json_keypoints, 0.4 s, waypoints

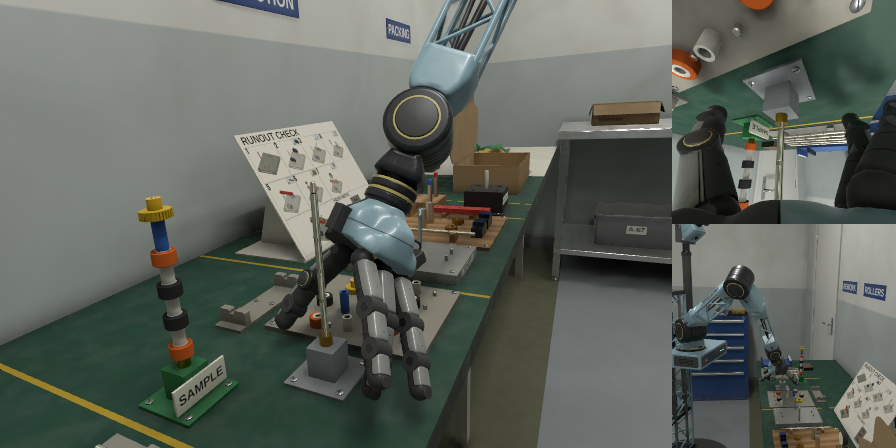R 539 206 810, 9 57 -82, -99 16 0, 152, tips 0 -91 176, 30 125 157, 0 93 177, -30 124 157. Camera 185 494 1079, 71 -65 -27, -68 -73 -7
{"arm": {"points": [528.5, 137.7, 907.7, 624.4, 192.6, 809.6, 454.2, 219.4, 809.6], "thumb": [0.0, -91.1, 176.0], "index": [30.3, 124.5, 157.0], "middle": [0.0, 93.0, 176.8], "ring": [-30.3, 124.1, 157.2]}}

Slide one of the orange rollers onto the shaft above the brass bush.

{"arm": {"points": [532.6, 130.6, 917.7, 613.0, 185.2, 816.3, 467.8, 203.5, 816.5], "thumb": [0.0, -75.8, 176.2], "index": [30.3, 124.2, 157.2], "middle": [0.0, 71.0, 178.2], "ring": [-30.3, 124.2, 157.2]}}
